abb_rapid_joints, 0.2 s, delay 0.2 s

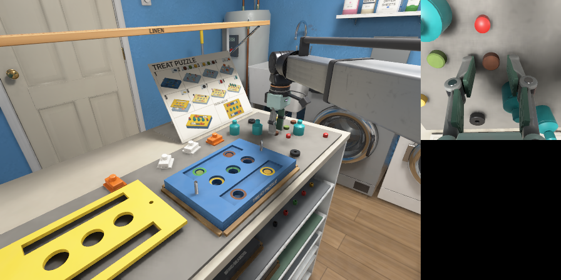R joints 39 88 223 187 0 -88 -39, 729 -543 34, 0 0 -100, 0 100 0, 39. Torso joints 668. Camera 355 143 387, 64 -61 -46, -71 -71 -4
MoveAbsJ [38.6,87.6,222.9,186.7,0.0,-87.5,-38.5], vmax, fine, tool0;
g_MoveTo 39.4;
Set_torso [667.8];

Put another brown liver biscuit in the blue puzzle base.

MoveAbsJ [38.6,87.3,223.1,187.0,0.0,-87.3,-38.5], vmax, fine, tool0;
g_MoveTo 20.3;
